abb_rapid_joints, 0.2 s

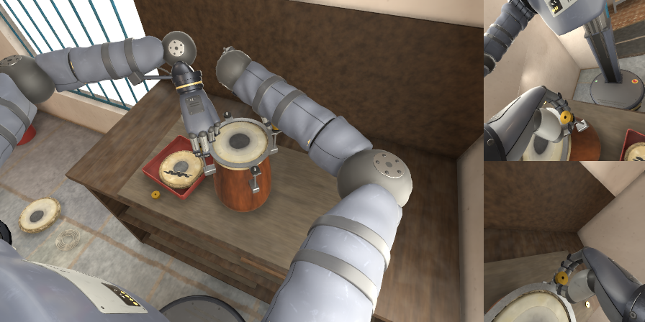R joints 85 13 -83 82 49 -108 107, 613 -63 297, 1 0 -100, 70 -72 0, 19, tips 14 29 124, 24 63 125, 6 63 125, -10 43 56, -22 42 51. L joints 87 33 -86 88 125 -85 -81, 466 79 296, 0 -1 -100, 71 70 -1, 19, tips 16 -29 124, 24 -63 125, 7 -64 125, -10 -42 56, -22 -42 51. Torso joints 751. Base. Camera 143 -209 789, 53 29 -80, 43 -90 -4
T_ROB_R: MoveAbsJ [85.1,12.9,-83.0,81.7,48.8,-108.1,106.9], vmax, fine, tool0;
T_ROB_R: g_MoveTo 19.1;
T_ROB_R: Set_thumb [13.9,29.0,124.1];
T_ROB_R: Set_index [23.8,63.5,125.3];
T_ROB_R: Set_middle [6.0,62.8,125.0];
T_ROB_R: Set_ring [-9.8,42.5,55.6];
T_ROB_R: Set_little [-22.1,41.8,50.6];
T_ROB_L: MoveAbsJ [87.5,32.7,-86.5,88.2,124.6,-85.3,-81.2], vmax, fine, tool0;
T_ROB_L: g_MoveTo 19.3;
T_ROB_L: Set_thumb [15.8,-28.8,124.0];
T_ROB_L: Set_index [23.8,-62.6,124.6];
T_ROB_L: Set_middle [6.6,-63.5,124.7];
T_ROB_L: Set_ring [-10.1,-42.5,55.9];
T_ROB_L: Set_little [-22.0,-42.3,50.8];
Set_torso [750.6];
Set_base [0.0,0.0,0.0];

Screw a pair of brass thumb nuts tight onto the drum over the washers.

T_ROB_R: MoveAbsJ [85.8,12.0,-83.4,80.2,50.1,-109.2,108.2], vmax, fine, tool0;
T_ROB_R: g_MoveTo 4.5;
T_ROB_R: Set_thumb [18.1,44.8,119.6];
T_ROB_R: Set_index [22.7,56.0,123.2];
T_ROB_R: Set_middle [5.9,55.6,121.9];
T_ROB_R: Set_ring [-9.9,42.3,55.6];
T_ROB_R: Set_little [-21.6,41.4,51.0];
T_ROB_L: MoveAbsJ [89.1,31.8,-88.3,87.5,125.9,-85.9,-82.6], vmax, fine, tool0;
T_ROB_L: g_MoveTo 4.5;
T_ROB_L: Set_thumb [15.2,-45.7,118.9];
T_ROB_L: Set_index [22.9,-56.9,123.2];
T_ROB_L: Set_middle [6.2,-57.1,122.2];
T_ROB_L: Set_ring [-10.2,-42.7,55.8];
T_ROB_L: Set_little [-21.7,-42.3,50.7];
Set_torso [749.8];
Set_base [0.1,0.0,0.0];
